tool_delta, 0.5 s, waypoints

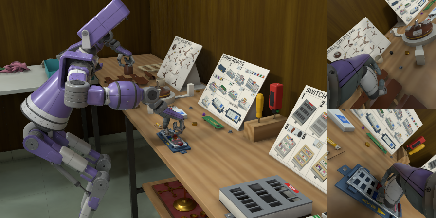R 33 674 1540, 6 98 -18, 94 0 34, 1, tips 18 35 106, 20 57 108, 7 44 63, -10 43 56. L -247 568 2389, 0 100 0, -100 0 1, 7, tips 17 -31 106, 18 -63 108, 6 -43 74, -10 -41 66. Base. Camera 696, -1 34 94, 100 3 0

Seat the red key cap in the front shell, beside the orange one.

R503499501500502500499t501508496i501492496m500500500r500500500 L499499500500500500501t500501501i500500500m500500500r500500500 B500500500
